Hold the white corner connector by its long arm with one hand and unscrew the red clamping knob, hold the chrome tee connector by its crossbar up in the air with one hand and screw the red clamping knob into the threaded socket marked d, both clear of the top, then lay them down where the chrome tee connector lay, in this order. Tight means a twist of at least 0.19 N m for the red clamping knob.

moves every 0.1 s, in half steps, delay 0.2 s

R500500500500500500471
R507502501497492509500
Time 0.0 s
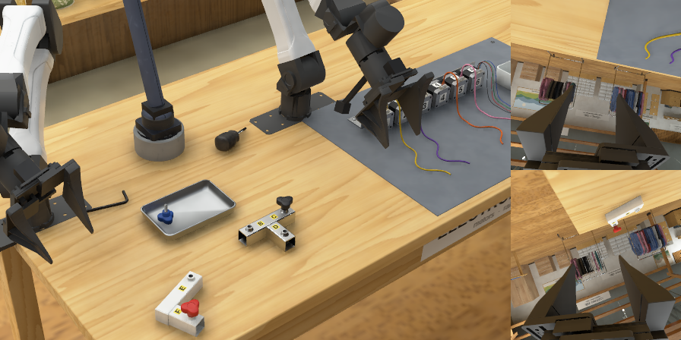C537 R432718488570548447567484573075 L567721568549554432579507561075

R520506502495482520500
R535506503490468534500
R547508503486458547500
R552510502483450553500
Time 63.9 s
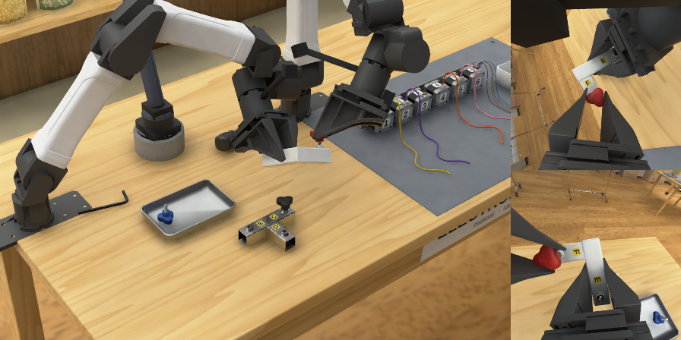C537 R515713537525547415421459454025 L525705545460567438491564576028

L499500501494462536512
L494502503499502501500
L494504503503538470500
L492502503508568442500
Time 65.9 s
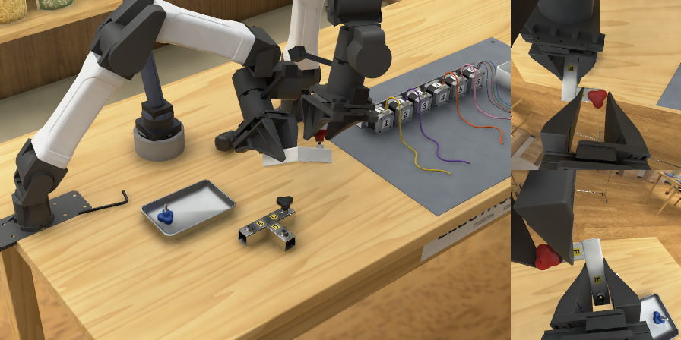C537 R515713537525547415421459454025 L526707546480594471580532551030

L494492495489404585500
L496492496488406587496
L498492496487410581500
L500492497488418574500
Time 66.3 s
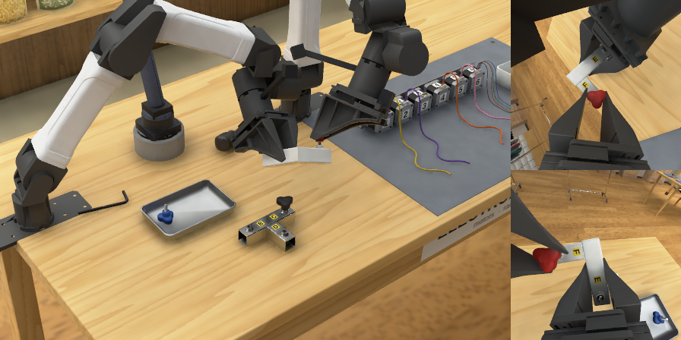C537 R515713537525547415421459454025 L525706545460575447513562577028

L500494500489440556500
L497496500491464536512
L493500502497502500500
L494502503502538469500
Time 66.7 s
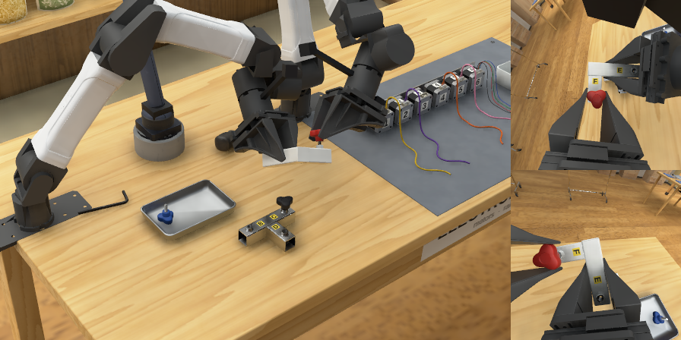C537 R515713537525547415421459454025 L526704545465553423446556563030

L494502503506570440500
L494502503509588423500
L499506507510594419500
L497510509513594419500
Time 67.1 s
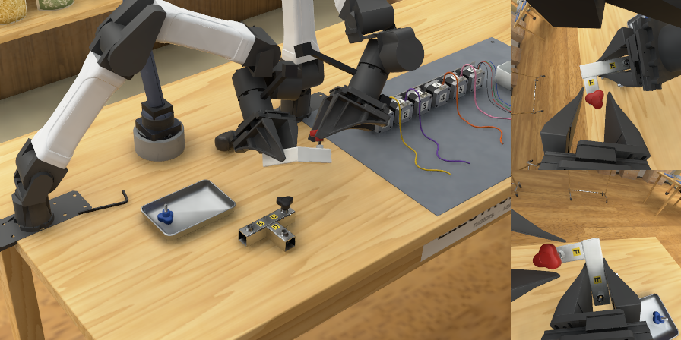C537 R515713537525547415421459454025 L525705545459565435483564575040

L500510508514590420500
L503508506512584426500
L504506504509566443500
L504504501506542464485
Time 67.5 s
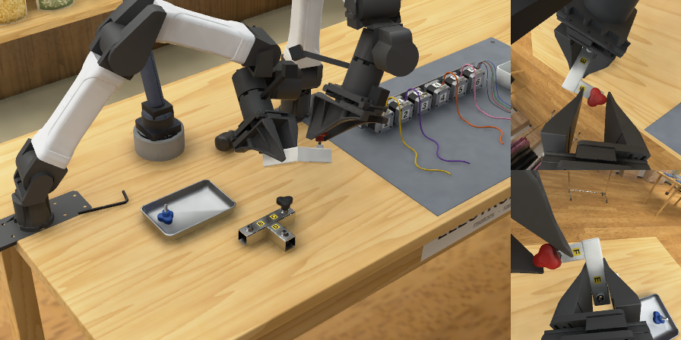C537 R515713537525547415421459454025 L525706546471589464563546563040

L500500500501502499500
L494496497495464531500
L490494493492434558500
L490492493490416575500
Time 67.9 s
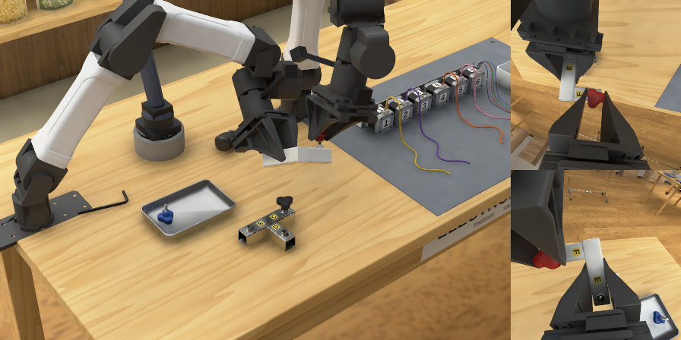C537 R515713537525547415421459454025 L526707547480594471579533551028

L491490492489406585496
L493490493488404587500
L497490494486408583500
L498492496487416575500
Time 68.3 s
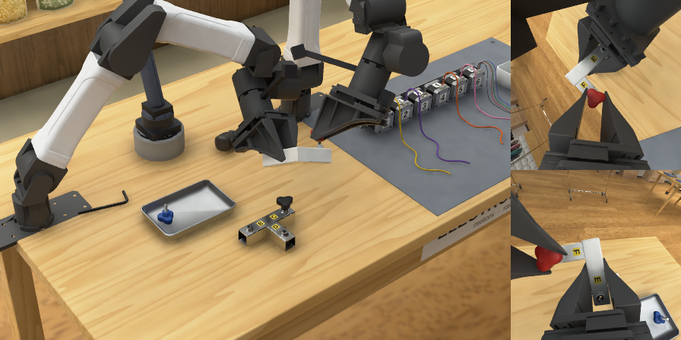C537 R515713537525547415421459454025 L525706546460575447514562577028

L499492499489438558500
L499494501493464537512
L496498502497504500500
L492500503502538469500
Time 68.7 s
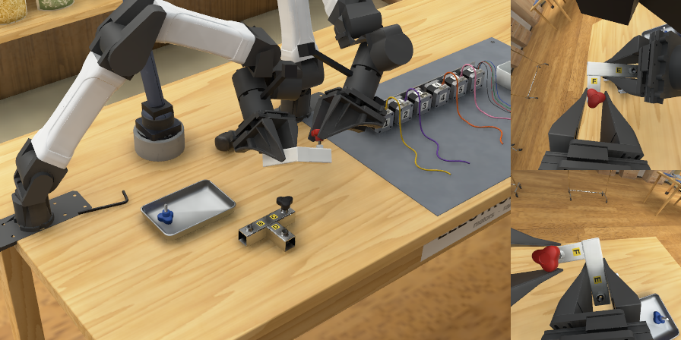C537 R515713537525547415421459454025 L526705545466553422446557562030

L492502503506568440500
L496502504509586426500
L497506506511594418500
L500508508513596416500
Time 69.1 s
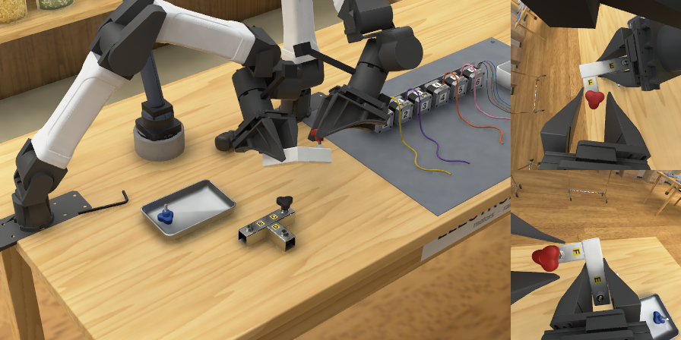C537 R515713537525547415421459454025 L525705545460564435482565574040

L502510510514592420500
L503508506513582427500
L503504503509564443500
L503500500506540464485
